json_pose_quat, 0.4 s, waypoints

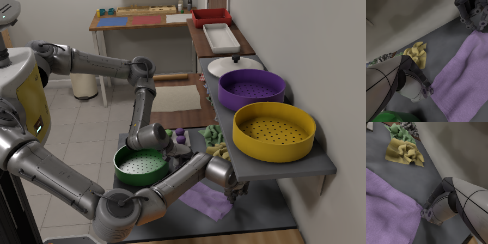R 754 -145 28, 0 0 -100, 68 73 0, 0, tips 17 43 133, 18 58 134, 7 48 67, -12 47 60. L 595 13 27, 0 0 -100, -91 -42 0, 0, tips 17 -43 134, 18 -58 135, 7 -48 68, -11 -46 60. Base. Camera 524 -1027 919, 6 84 -54, 100 -9 -3
{"right": {"position": [0.754, -0.145, 0.028], "rotation": [0.002, -0.368, -0.930, -0.001], "gripper": 0.000, "thumb": [0.017, 0.043, 0.133], "index": [0.018, 0.058, 0.134], "middle": [0.007, 0.048, 0.067], "ring": [-0.012, 0.047, 0.060]}, "left": {"position": [0.595, 0.013, 0.027], "rotation": [0.000, -0.843, 0.539, 0.001], "gripper": 0.000, "thumb": [0.017, -0.043, 0.134], "index": [0.018, -0.058, 0.135], "middle": [0.007, -0.048, 0.068], "ring": [-0.011, -0.046, 0.060]}, "base": [0.000, 0.000, 0.000]}

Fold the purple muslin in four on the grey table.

{"right": {"position": [0.761, -0.138, 0.023], "rotation": [0.001, -0.368, -0.930, -0.001], "thumb": [0.018, 0.054, 0.130], "index": [0.020, 0.047, 0.130], "middle": [0.007, 0.048, 0.068]}, "left": {"position": [0.602, 0.021, 0.023], "rotation": [0.001, -0.843, 0.538, 0.001], "thumb": [0.018, -0.056, 0.129], "index": [0.019, -0.046, 0.130], "ring": [-0.011, -0.045, 0.061]}}
